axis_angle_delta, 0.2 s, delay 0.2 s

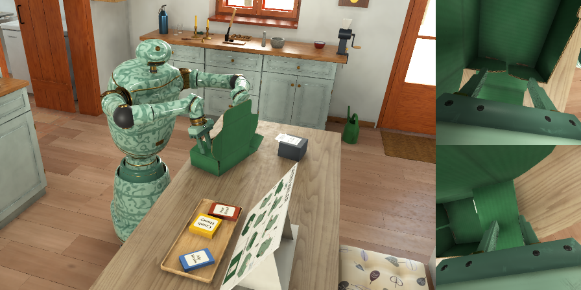R 566 -115 111, 27 10 -96, 4 -100 -9, 39. L 566 124 86, -2 1 -100, -100 1 2, 79. Base. Camera 1443 -1240 893, -52 71 -47, 80 60 4

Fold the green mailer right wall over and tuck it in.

right position: 1.2 0.4 -4.6; rotation: -0.46 -0.87 -0.17 10.2; gripper: 6.0
left position: 0.2 0.1 -1.3; rotation: 0.33 0.94 0.06 1.3; gripper: 8.1
base: 0.0 0.0 0.0
